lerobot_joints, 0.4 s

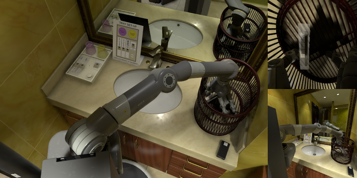R joints 52 85 -43 36 22 81 56, 376 -688 39, -2 -1 -100, -92 -40 3, 93, tips 0 -59 176, 30 123 159, 0 57 178, -30 125 157. Torso joints 865. Base. Camera -277 -169 1184, 57 -3 -82, -12 -99 -5
{"j1.pos": 52.4, "j2.pos": 85.3, "j3.pos": -42.8, "j4.pos": 36.2, "j5.pos": 21.9, "j6.pos": 81.0, "j7.pos": 56.2, "grip.pos": 61, "thumb_x.pos": 0.0, "thumb_y.pos": -59.4, "thumb_z.pos": 175.7, "index_x.pos": 30.3, "index_y.pos": 122.6, "index_z.pos": 158.9, "middle_x.pos": 0.0, "middle_y.pos": 56.9, "middle_z.pos": 178.0, "ring_x.pos": -30.3, "ring_y.pos": 124.9, "ring_z.pos": 156.8, "t1.pos": 864.9, "forward.pos": 0.0, "left.pos": 0.0, "turn_left.pos": 0.0}

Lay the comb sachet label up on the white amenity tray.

{"j1.pos": 52.4, "j2.pos": 85.4, "j3.pos": -42.8, "j4.pos": 36.0, "j5.pos": 21.9, "j6.pos": 81.0, "j7.pos": 56.2, "grip.pos": 53, "thumb_x.pos": 0.0, "thumb_y.pos": -54.4, "thumb_z.pos": 175.7, "index_x.pos": 30.3, "index_y.pos": 125.2, "index_z.pos": 156.4, "middle_x.pos": 0.0, "middle_y.pos": 49.7, "middle_z.pos": 178.0, "ring_x.pos": -30.3, "ring_y.pos": 124.9, "ring_z.pos": 157.0, "t1.pos": 864.9, "forward.pos": 0.1, "left.pos": 0.0, "turn_left.pos": 0.0}
